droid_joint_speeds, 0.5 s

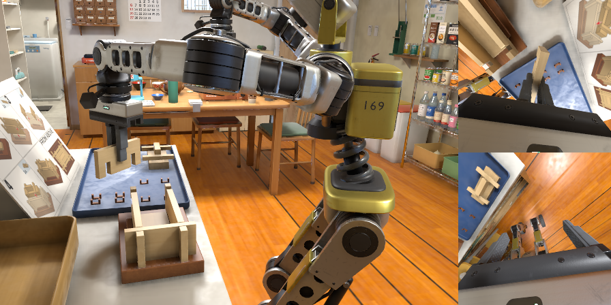R joints 128 50 -100 109 -61 101 -113, 374 -208 275, 0 0 -100, -14 -99 0, 110. L joints 112 56 -110 93 -78 87 -74, 470 308 142, 1 0 -100, 94 -33 1, 11. Torso joints 392. Camera 63 1058 423, 20 -93 -31, -98 -22 2

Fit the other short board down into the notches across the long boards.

[0.00, 0.00, 0.00, 0.00, 0.00, 0.00, 0.00, 0.00, 0.02, 0.26, 0.05, 0.28, -0.06, 0.08, -0.65, 1.00, 0.000]
